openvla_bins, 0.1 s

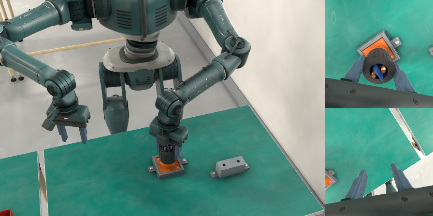R -267 91 1088, 1 74 67, -99 -10 12, 52. L 19 142 1158, 0 73 68, 87 34 -37, 56. Base. Camera 958, -1 -74 -67

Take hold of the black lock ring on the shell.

128 128 128 128 128 128 120 128 128 128 128 128 128 162 128 128 128
